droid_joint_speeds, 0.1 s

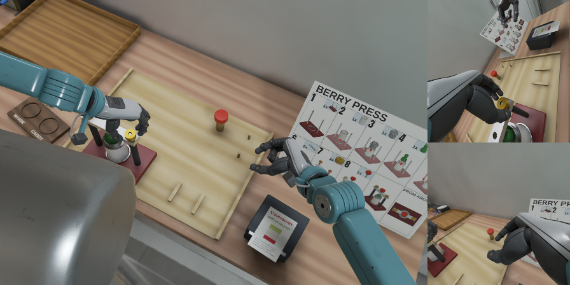R joints 53 54 -68 107 77 -29 48, 468 -101 225, -15 73 -67, 98 19 0, 15, tips 15 25 125, 15 68 126, 7 44 74. L joints 97 62 -121 128 44 -40 52, 393 200 183, -1 0 -100, -82 57 1, 35, tips 15 -22 125, 21 -72 125, 4 -72 126. Torso joints 445. Camera 50 -179 960, 47 21 -86, 49 -87 5

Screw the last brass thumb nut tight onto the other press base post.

[-0.02, -0.01, -0.01, -0.02, 0.01, 0.02, -0.02, 0.84, 0.000, 0.000, 0.000, 0.000, 0.000, 0.000, 0.000, 0.000, 0.000, -0.52, -0.48, 0.45, 0.27, -0.63, -1.85, 2.25, 0.64, 0.000, 0.000, 0.000, 0.000, 0.000, 0.000, 0.000, 0.000, 0.000, 0.009]
